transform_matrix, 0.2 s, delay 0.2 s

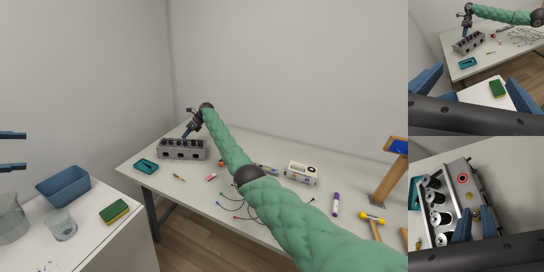R 1088 -97 85, 10 62 -78, 85 -46 -26, 17. L 687 417 328, 45 -81 -39, -88 -33 -33, 110. Camera 152 -14 636, 84 -18 -51, -21 -98 1
right matrix: 0.517 0.851 0.098 1.088 0.640 -0.460 0.616 -0.097 0.569 -0.255 -0.782 0.085; gripper: 0.017
left matrix: -0.138 -0.883 0.449 0.687 -0.490 -0.333 -0.806 0.417 0.861 -0.331 -0.386 0.328; gripper: 0.110

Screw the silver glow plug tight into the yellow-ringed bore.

right matrix: 0.485 0.872 0.073 1.088 0.654 -0.416 0.631 -0.097 0.581 -0.258 -0.772 0.084
left matrix: -0.139 -0.882 0.449 0.687 -0.490 -0.333 -0.806 0.417 0.861 -0.332 -0.386 0.329
